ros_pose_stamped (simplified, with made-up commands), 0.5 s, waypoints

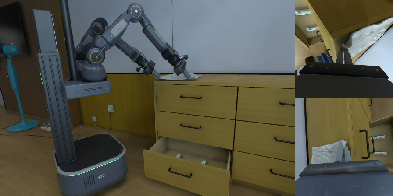R 635 -418 772, 66 -18 -73, -73 -38 -57, 4. L 534 -207 773, 68 -29 -67, 73 38 57, 4. Camera -258 -1247 921, 53 81 -24, 83 -56 -5
right_pose: {position: {x: 0.6352, y: -0.4175, z: 0.7722}, orientation: {x: -0.755, y: 0.541, z: -0.347, w: 0.130}}
right_gripper: {position: 0.0038}
left_pose: {position: {x: 0.5341, y: -0.2067, z: 0.7726}, orientation: {x: 0.549, y: 0.732, z: 0.096, w: 0.392}}
left_gripper: {position: 0.0038}

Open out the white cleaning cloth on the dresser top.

right_pose: {position: {x: 0.6351, y: -0.4178, z: 0.7720}, orientation: {x: -0.756, y: 0.541, z: -0.346, w: 0.131}}
right_gripper: {position: 0.0358}
left_pose: {position: {x: 0.5350, y: -0.2064, z: 0.7718}, orientation: {x: 0.549, y: 0.732, z: 0.096, w: 0.392}}
left_gripper: {position: 0.0358}
